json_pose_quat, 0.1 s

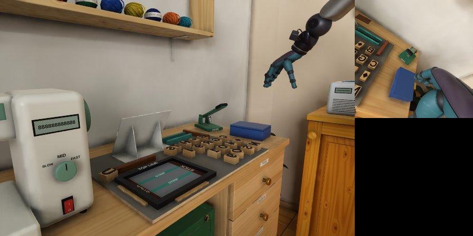R 479 21 1012, 0 0 -100, 100 0 0, 96, tips 15 -12 123, 21 106 124, 4 106 125, -13 107 122, -28 104 102. Base. Camera -1 858 1062, 80 -56 -20, -58 -82 -1
{"arm": {"position": [0.479, 0.021, 1.012], "rotation": [0.001, -0.707, -0.707, -0.001], "gripper": 0.096, "thumb": [0.015, -0.012, 0.123], "index": [0.021, 0.106, 0.124], "middle": [0.004, 0.106, 0.125], "ring": [-0.013, 0.107, 0.122], "little": [-0.028, 0.104, 0.102]}, "base": [0.000, 0.000, 0.000]}

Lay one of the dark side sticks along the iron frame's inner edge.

{"arm": {"position": [0.480, 0.022, 1.012], "rotation": [0.000, -0.707, -0.707, 0.001]}, "base": [0.006, 0.035, 0.019]}
